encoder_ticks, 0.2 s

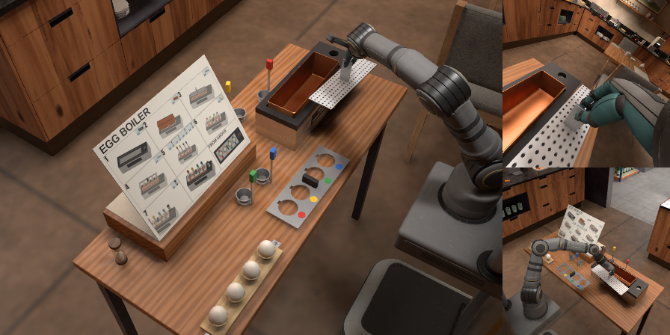R joints -38 35 -68 96 3 41 76, 525 -204 233, 29 0 -96, 0 -100 0, 0, tips 13 32 105, 18 45 105, 3 43 106. Torso joints 548. Base. Camera 108 962 1180, 35 -54 -77, -84 -54 -1
1620,2449,1274,3142,2083,2514,2911,0,13,32,105,18,45,105,3,43,106,548,0,0,2048

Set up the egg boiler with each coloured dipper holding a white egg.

1735,2563,1358,2913,2139,2627,2934,0,14,43,100,17,39,103,3,39,104,548,0,0,2048
